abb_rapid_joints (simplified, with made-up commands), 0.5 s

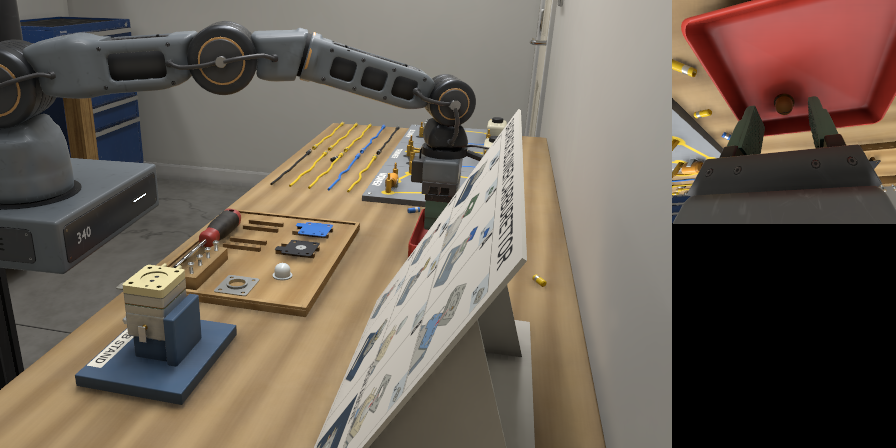R joints -15 76 30 0 74 18, 683 165 858, 0 0 -100, -5 -100 0, 56. Torso joints 504. Base. Camera 707 -832 1221, -18 92 -36, 98 20 1
MoveAbsJ [-14.7,76.4,30.0,0.1,73.7,17.8], v10, fine, tool0;
g_MoveTo 55.8;
Set_torso [504.1];
Set_base [0.0,0.0,0.0];

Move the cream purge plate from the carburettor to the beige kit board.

MoveAbsJ [-10.2,55.8,61.3,0.1,62.9,25.6], v300, fine, tool0;
g_MoveTo 56.1;
Set_base [0.1,0.0,0.0];
